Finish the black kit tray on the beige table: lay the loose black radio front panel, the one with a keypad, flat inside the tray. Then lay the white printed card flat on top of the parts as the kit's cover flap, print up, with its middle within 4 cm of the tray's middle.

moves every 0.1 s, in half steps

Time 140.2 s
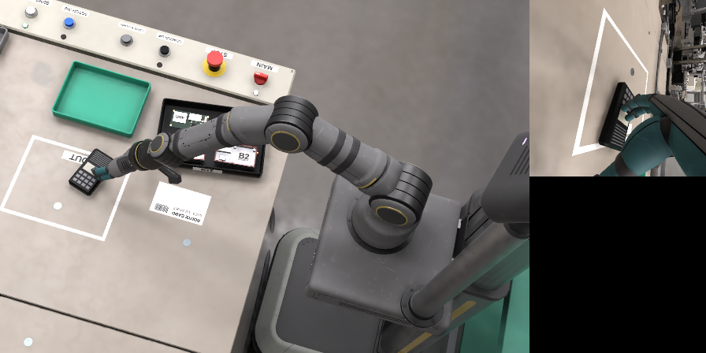C565 R467916447485583553411512457081t513485601i519597598m503594603e554820427

R504494503500498500500t499499499i501498502m500501499e497492486
R501478502500496500500i501497502
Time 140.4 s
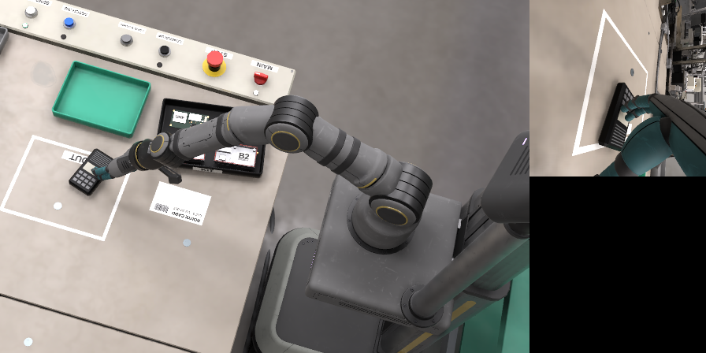C565 R467915447485583553411512456081t513485601i519596600m503594603e554819426

R493468499498488501500t500496498i501500500m500504498
R482466496496476502500t500496498i499502499m500503498e496490480
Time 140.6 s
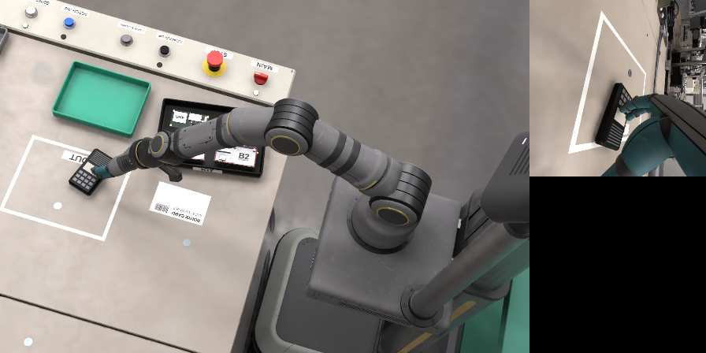C565 R467913446484583553412512454081t513484600i520595601m503595602e554818424

R472476494496466505500t500494497i498505497m500505496e496506497
R464486492494460506500e493522508
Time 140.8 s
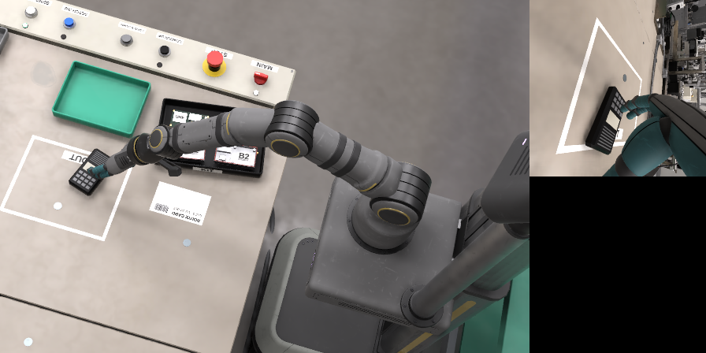C565 R465911446480584551415511449081t513482599i519596600m503597601e553817423

R461490491492458506500t500496497i499505497m500505497e492532515
R461492491492456506500t498496497i500504497m500504497e490542519
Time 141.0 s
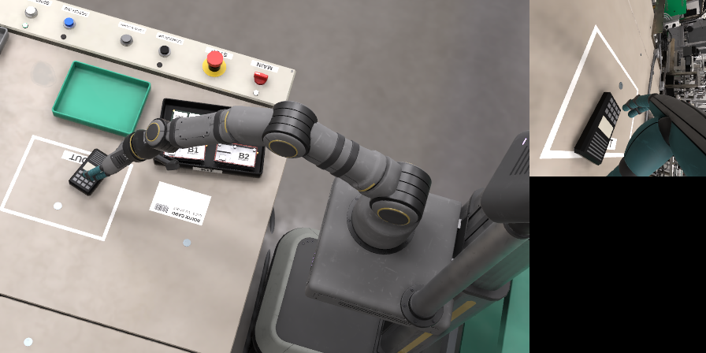C565 R462910445473584547421508439081t513479598i518599598m503600599e553820424

R461492491492456506500t499495496i500505496m500505496e490548519
R464494492492458506500t500496497e491554516
